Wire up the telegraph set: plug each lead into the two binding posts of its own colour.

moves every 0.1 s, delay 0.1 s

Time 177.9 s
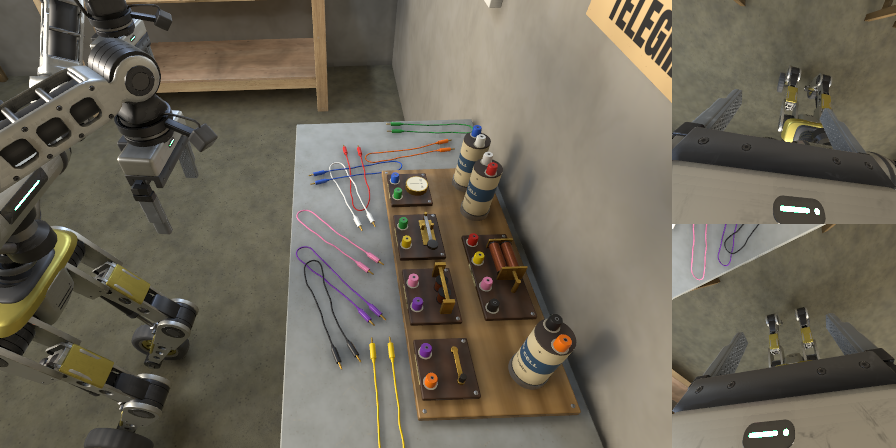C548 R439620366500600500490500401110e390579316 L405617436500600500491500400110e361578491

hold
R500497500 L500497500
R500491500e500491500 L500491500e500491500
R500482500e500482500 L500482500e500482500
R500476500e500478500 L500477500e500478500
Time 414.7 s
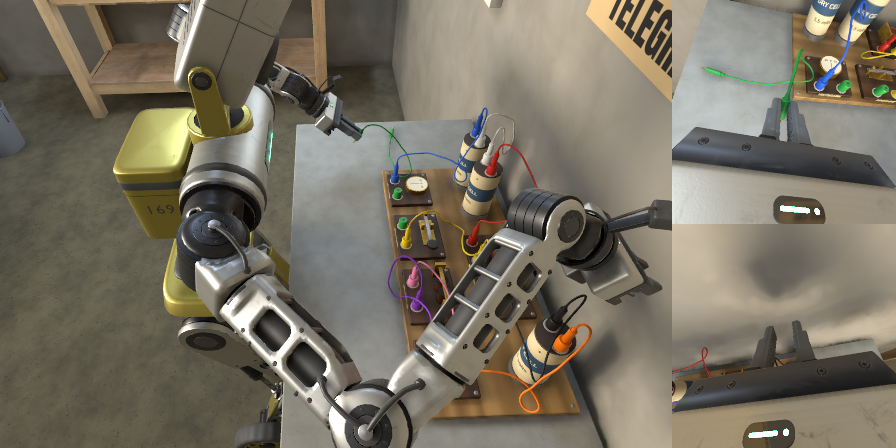C548 R603621331582558503504500400024e512625287 L517684490581558492491500400010e408622509

L509498486499501493500
L507499489499501496500
L506499490500501496500
L506499491500500496500e501513498
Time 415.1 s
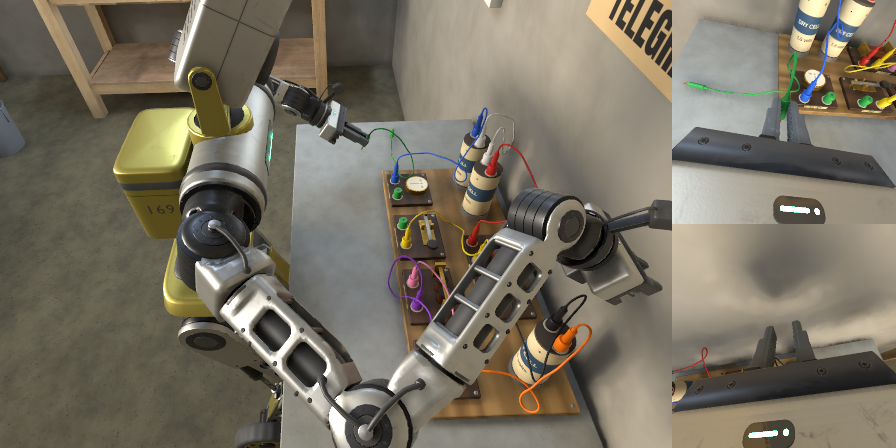C548 R603621331582558503504500400024e512625287 L520684484586550491489500401010e407632506

L506500492500499496500e510500508
L506499491500500496500e518489516
L505499492500501497500e524480521
L505498491499501497500e528478522
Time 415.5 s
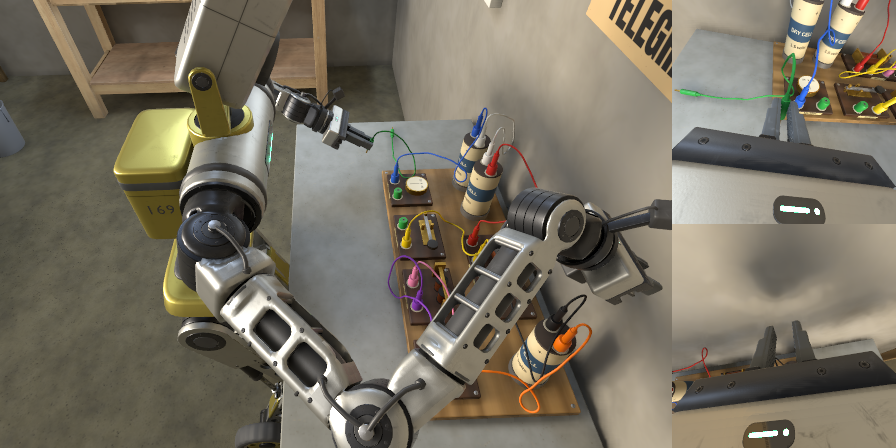C548 R603621331582558503504500400024e512625287 L522683481588546491489501401010e414628512

L506497491499500496500e527484518
L505498492499500496500e523490513
L504498493499500497500e520491511
L505498492500500497500e523494510
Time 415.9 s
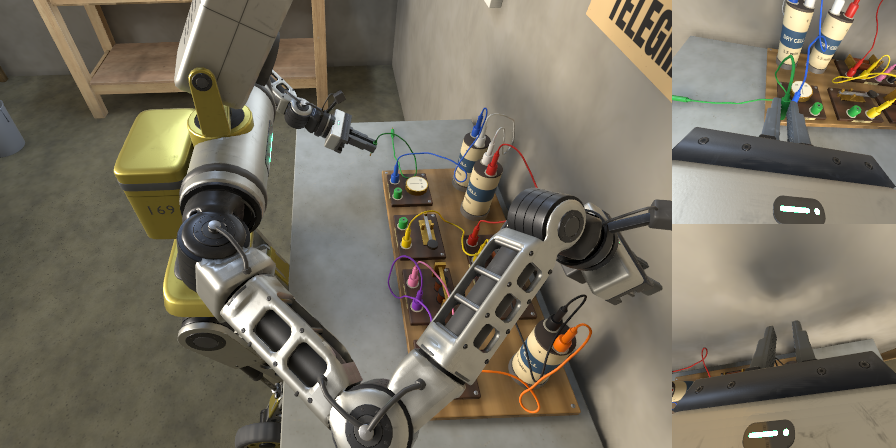C548 R603621331582558503504500400024e512625287 L525683477591541490489500401010e424623518

L507498490500500496500e529495511
L509498487499501495500e540494512
L514498479499501493500e562496513
L518497472499501491500e578502509
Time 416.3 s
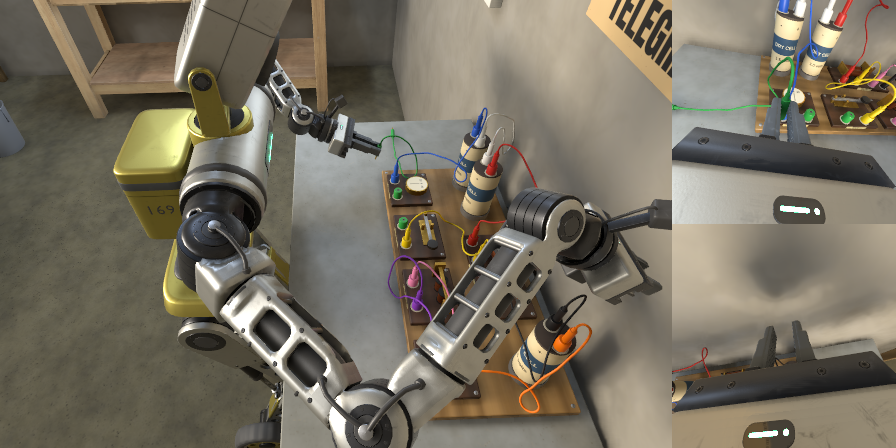C548 R603621331582558503504500400024e512625287 L529682470593534489488500401010e443620524

L519496470499501490500e577509499
L519498470499501489500e568517492
L517505472499500491500e554526487
L514511476499500493500e537529486
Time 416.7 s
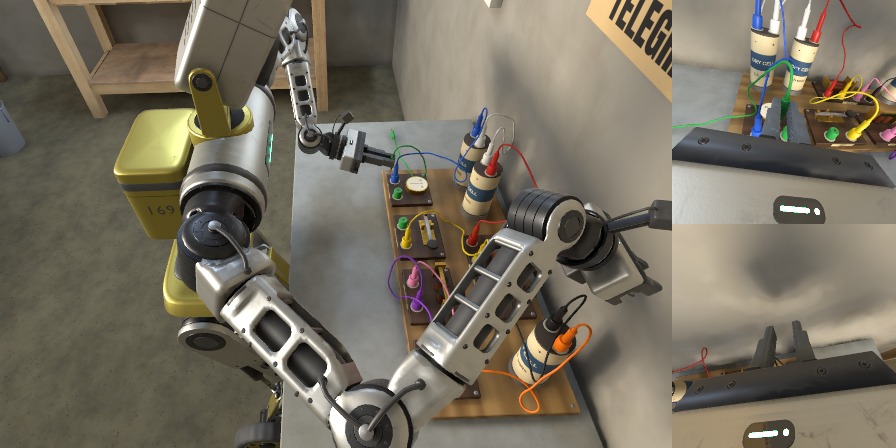C548 R603621331582558503504500400024e512625287 L537682457597519487487500401010e473628521

L509516485499500496500e521525488
L504517493e511517492
L502511497e503509497
hold
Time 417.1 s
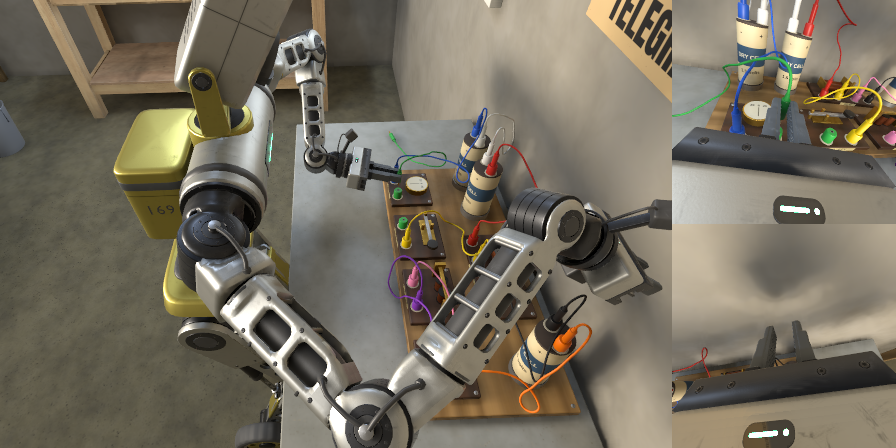C548 R603621331582558503504500400024e512625287 L540688453598515487487500401010e479636517

hold
hold
hold
hold
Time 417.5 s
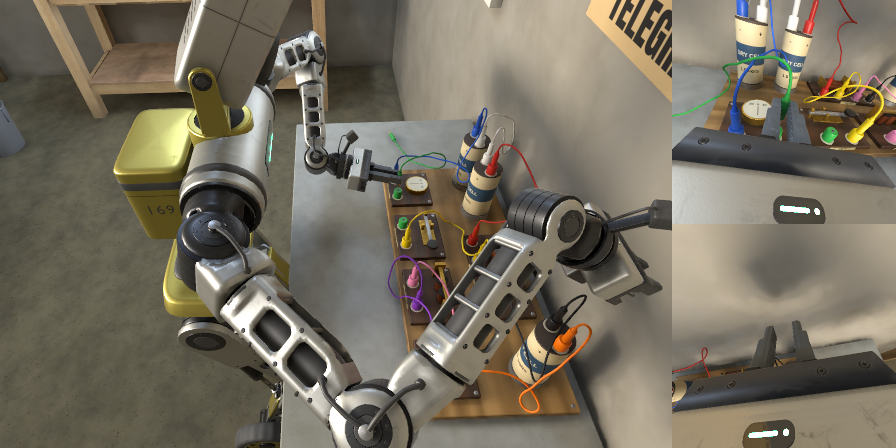C548 R603621331582558503504500400024e512625287 L540688453598516487487500401010e479636517

L500503501
L500506502
L500507501e497505500
L500506500e496506500
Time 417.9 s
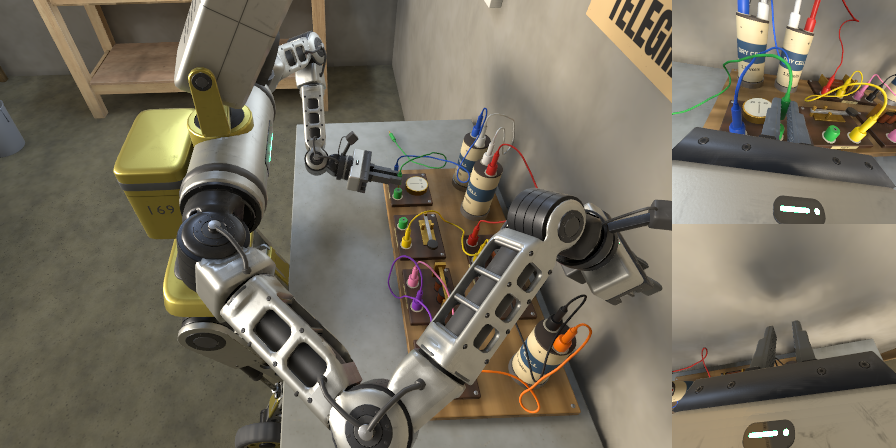C548 R603621331582558503504500400024e512625287 L540690453598516487487500401010e478637517

L500505500
L500504500
L500504500
L500504500
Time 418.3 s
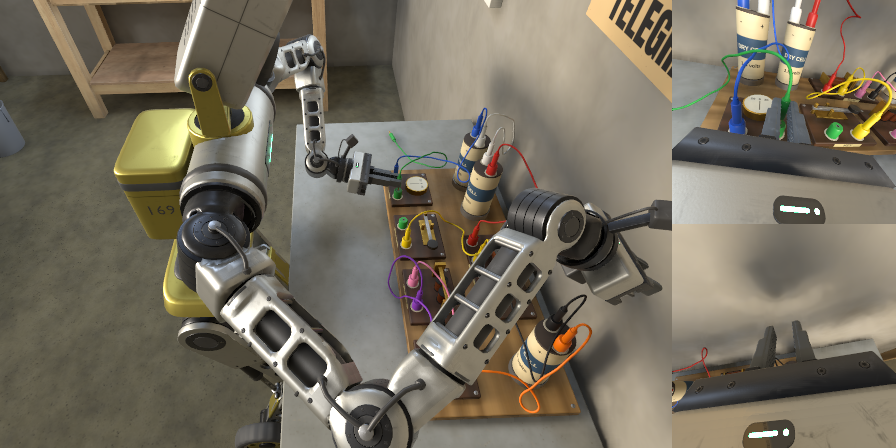C548 R603621331582558503504500400024e512625287 L540692453598515487487500401010e478638517

hold
hold
L500505500
L500508500
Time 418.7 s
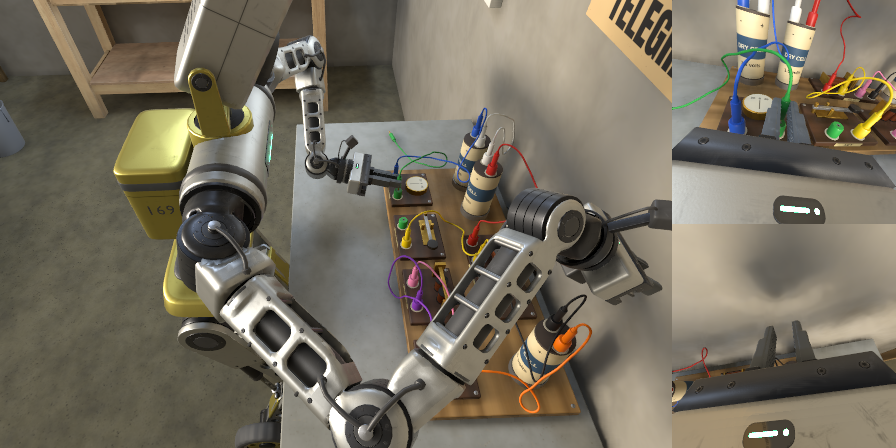C548 R603621331582558503504500400024e512625287 L540692453598515487487500401010e479639516

L499511501500500502500
L498512501500500503500
L498514501501500503500
L497515501501500503500
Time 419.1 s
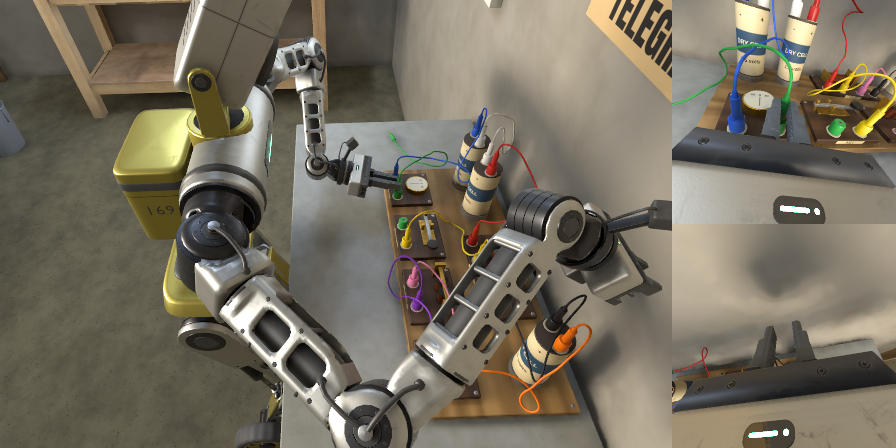C548 R603621331582558503504500400024e512625287 L540694453598517486486500401010e479639516

L497515502
hold
L496512502
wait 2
L497507501500499499500
L498502501499499498500
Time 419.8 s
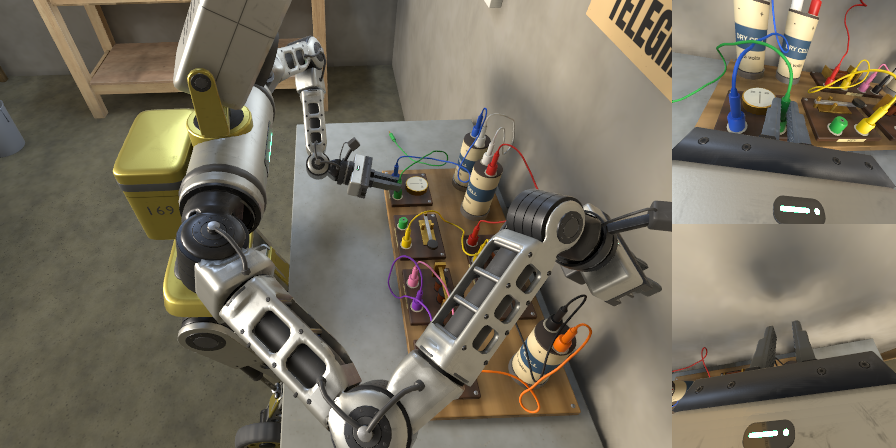C548 R603621331582558503504500400024e512625287 L540695453597519486486500401010e479639516

L498499501499499497500
L499498501
L499497501
hold
hold
